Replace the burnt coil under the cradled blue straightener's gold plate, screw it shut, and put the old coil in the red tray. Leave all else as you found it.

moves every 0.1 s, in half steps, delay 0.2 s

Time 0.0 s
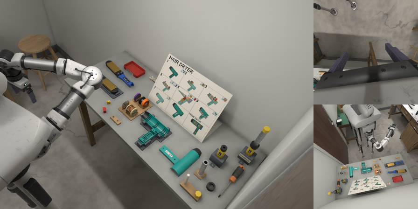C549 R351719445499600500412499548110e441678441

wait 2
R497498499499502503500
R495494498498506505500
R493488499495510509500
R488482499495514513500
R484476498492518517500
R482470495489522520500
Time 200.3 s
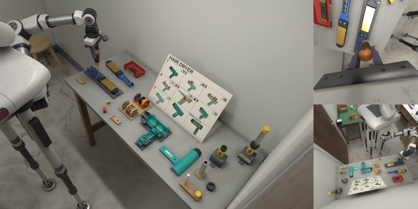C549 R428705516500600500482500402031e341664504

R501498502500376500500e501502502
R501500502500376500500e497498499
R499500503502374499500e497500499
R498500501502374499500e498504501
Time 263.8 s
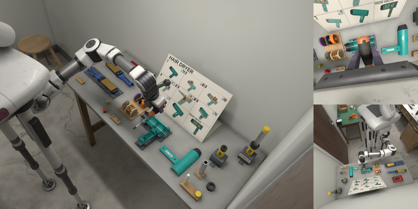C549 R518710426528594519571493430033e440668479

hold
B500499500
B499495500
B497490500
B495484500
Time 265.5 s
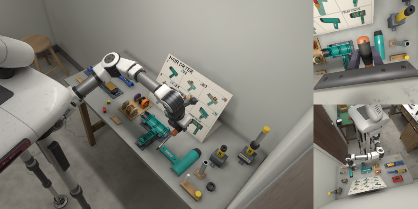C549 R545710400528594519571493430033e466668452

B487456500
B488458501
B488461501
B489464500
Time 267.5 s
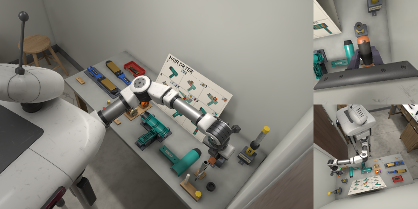C549 R582711370528594519571493430033e499669419

R590530499
R580536502
R563546505500502500500
R546556506
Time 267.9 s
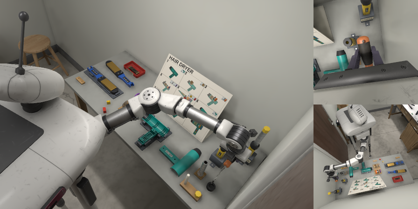C549 R600717370528594519571493430033e508675408

R533564505
R527566506
R525564506
R523558507
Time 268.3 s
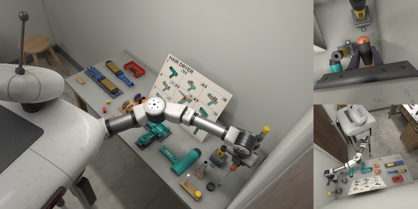C549 R609728371528594519571493429033e513682401

R516544506
R510530502
R504514500
R502506499
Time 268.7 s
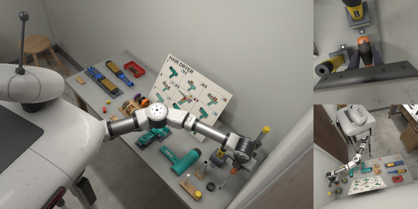C549 R613739372528594519571493429033e515688399

hold
R500502500
R500500500
R500500500
hold
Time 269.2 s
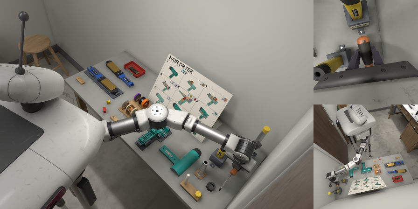C549 R613741372528594519571493429033e515689399

hold
R500510500
R501522497
R503542497500498500500
R503554497
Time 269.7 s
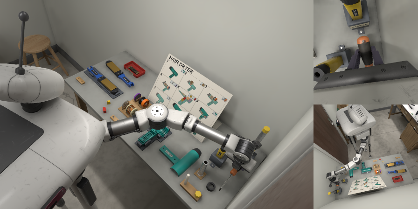C549 R613741372528594519571493429033e515689399

R502558499
R502546499
R502530499
R502516499499500498514
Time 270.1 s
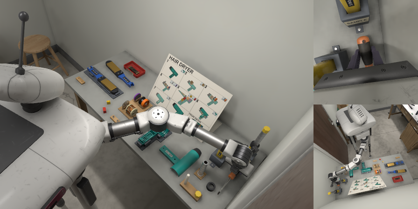C549 R614751372528594519571493430033e516694399

R500506500
hold
hold
hold
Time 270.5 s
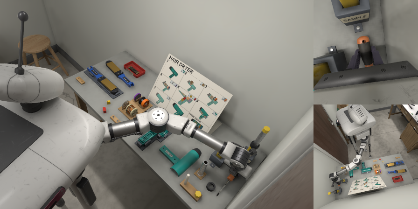C549 R614754372529594519571492430033e516696399

hold
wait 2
R499494503
R499482503
R496458502
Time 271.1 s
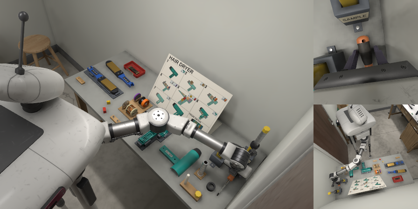C549 R614755371529594519571492430047e516696399

R492438497500500500513
R484420494
R473412488
R460404485502502499500
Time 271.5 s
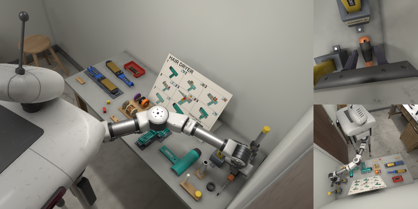C549 R613748372529594519571492430047e515693400

R447404480504502498500
R430414476507504497500
R413424473513506494500
R399434470516508491500
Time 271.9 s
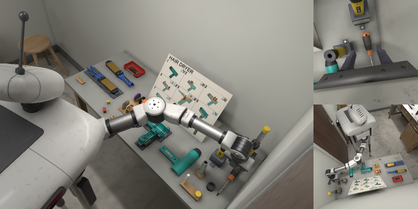C549 R606730369530593520570493429060e512682404

R394440468516508491500e464458538
R395444470516508493500e473476532
R405448473515506493500e478476519
R427458478513504494500e480472509
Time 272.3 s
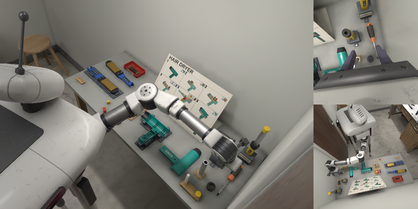C549 R587715363536589527567496426060e504671411

R450472485509504496500
R477490493
hold
R500504500
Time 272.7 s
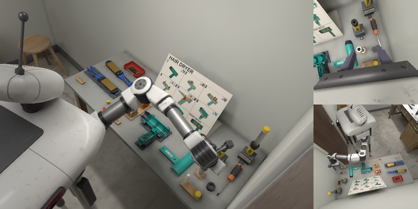C549 R572707358541585533563500423060e500666414

hold
hold
hold
hold
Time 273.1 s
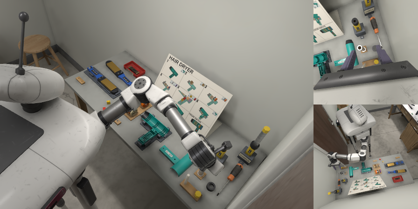C549 R571707358541585534563500422060e500666414

hold
hold
hold
hold
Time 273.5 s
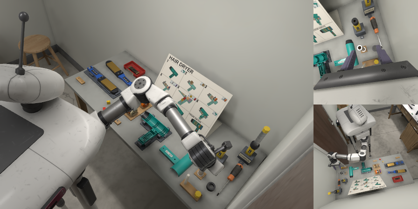C549 R571707358541585534563500422060e500666414

hold
hold
hold
hold
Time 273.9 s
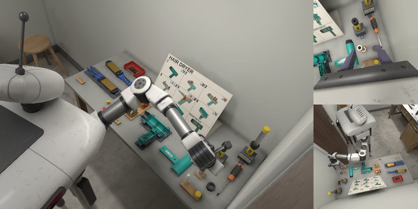C549 R571707358541585534563500422060e500666414

done
